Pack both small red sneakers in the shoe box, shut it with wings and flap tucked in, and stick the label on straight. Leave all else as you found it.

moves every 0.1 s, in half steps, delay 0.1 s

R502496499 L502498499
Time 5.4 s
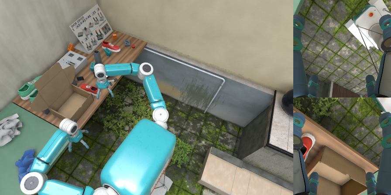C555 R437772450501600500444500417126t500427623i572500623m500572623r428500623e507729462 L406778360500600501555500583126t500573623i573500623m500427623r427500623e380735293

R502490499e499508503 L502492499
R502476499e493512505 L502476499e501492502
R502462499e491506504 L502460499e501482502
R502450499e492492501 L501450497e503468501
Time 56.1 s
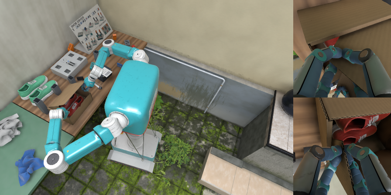C555 R396790466445583487425444465004t500491622i508500624m500508623r489500623e438752543 L367789414479582553403491476005t500508623i508500623m500489624r490500623e399738316

Rt500498500i502500500m500502500r498500500 Lt500502500i502500500m500498500r498500500
Rt500497500i503500500m500503500r496500500 Lt500503500i503500500m500497500r497500500
Rt500496500i504500500m500504500r495500500 Lt500504500i504500500m500496500r496500500
Rt500487500i513500499m500513499r489500500 Lt500513500i513500500m500489499r489500499
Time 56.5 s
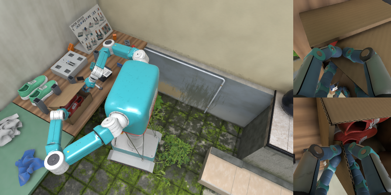C555 R396791465446583486425445465009t500489622i511500624m500511624r487500623e438752544 L367789413479583552403491476010t500510623i511500623m500487624r487500624e399738316

Rt500486500i511500499m500511499r492500500 Lt500514500i514500500m500491499r488500499
Rt500488500i508500499m500508499 Lt500510500i513500500m500494499r491500499
Rt500498500m500503500 Lt500502500i504500500r497500500
Ri501500500 Li499500500
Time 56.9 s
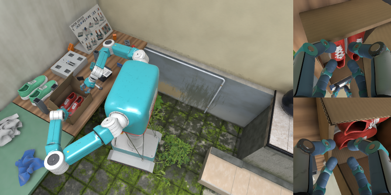C555 R396791465446583486424444465032t500476622i521500623m500521623r479500623e438752544 L367789413480583553403492476031t500523623i523500623m500479623r478500623e399738316

Rt500503500 L502498499t500498500r502500500
hold
Lr501500500
hold
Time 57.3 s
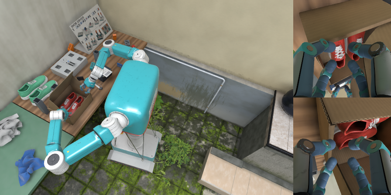C555 R396791465446583486424444465031t500478622i522500623m500522623r478500623e438752544 L367789413480583553403492476030t500522623i522500623m500478623r478500623e399738316

hold
Rt500501501
hold
L500498500
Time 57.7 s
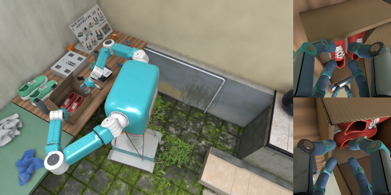C555 R396791465446583486424444465031t500478623i522500623m500522623r478500623e438752544 L367790413480583553403492476030t500522623i522500623m500478623r478500623e399738316

hold
hold
hold
R517488495498500494500t500497500i502500500m500502500r498500500 L513490490498500494500t500502500i502500500m500498500r498500500
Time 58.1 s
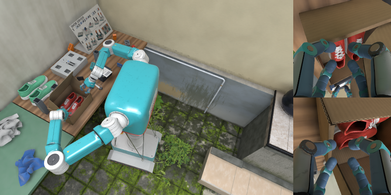C555 R396791465446583486424444465030t500479623i522500623m500522623r478500623e438752544 L367790413480583553403492476030t500522623i522500623m500478623r478500623e399738316

R535478491496500489500t500505500i496500500m500496500r503500500 L527480481494502490500t500504500i504500500m500496500r496500500
R548466496495494487500i495500500r504500500 L537468468494502485500
R555456513497488488500 L538458459498504479500
R542452548505476496500t500506500i495500500m500495500r505500500 L515452456510514477500
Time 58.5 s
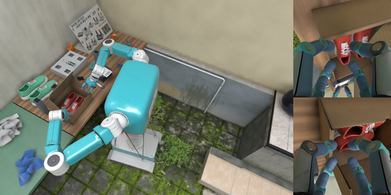C555 R402787464452586483421449465025t500482624i520500623m500520623r480500623e439750545 L372786409486585550403498477036t500525623i525500623m500476623r476500623e401734314

R522454577513466506500t500506500i495500500m500495500r504500500 L486448454526524479500
R494458588520458512500t500506500i495500500r505500500 L472446457533526481500
R468462583520454513500t500506500i495500500m500495500r505500500 L469444465536526482500
R435474564520456512500t500506500i494500500m500495500r505500500 L466444479536526482500
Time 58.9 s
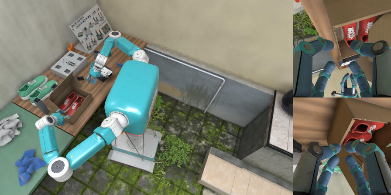C555 R407777479454586479434451443014t500488624i515500623m500515623r485500623e451740559 L371775400508577563402516493038t500526623i526500623m500474623r474500623e408732306

R410486544520458512500t500506500i494500500m500495500r505500500 L465446494536528482500
R400492535518460512500t500505500i494500500m500495500r505500500 L464446512536528482500
R401492532518462512500t500504499i494500499m500495500r505500500 L463444525533526481500
R402490530518460512500i493500499m500495500r506500500 L463444532533526481500
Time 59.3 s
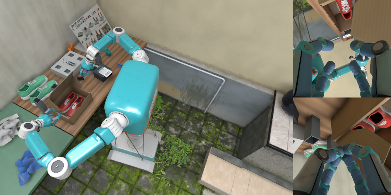C555 R386774491454585475463456418002t500494624i509500624m500509623r490500624e453737561 L363761399535552578407529522038t500526623i526500623m500474623r474500623e400740315

R400492524518460512500m500494500r507500500 L462446534534526482500
R402500506518458512500t500505498i493500497m500495498r506500497 L460446535534526482500
R405508483520456513500t500507497i491500495m500493496r508500495 L462448534531524481500
R415518458520458513500t500506497m500494496r507500495 L470458527526518485500
